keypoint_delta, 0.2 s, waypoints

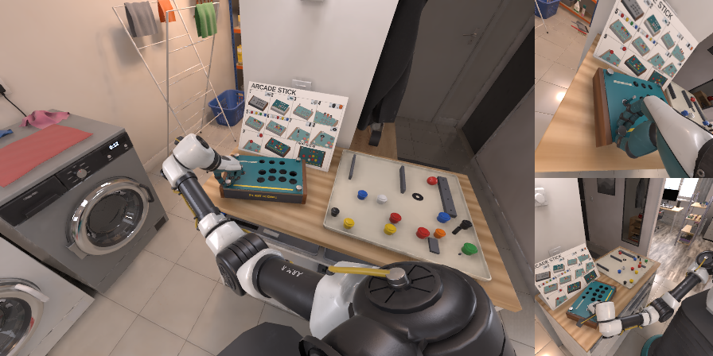R -130 535 547, -1 100 0, 66 1 75, 13, tips 14 33 124, 24 61 125, 6 61 125, -10 41 57, -22 41 52. Base. Head -38 42. Camera 611, 1 69 73, 100 -2 0

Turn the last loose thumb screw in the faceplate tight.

R498499500504500505500499496t500498500i500500500m501501500r500500501l500499501 B500500500
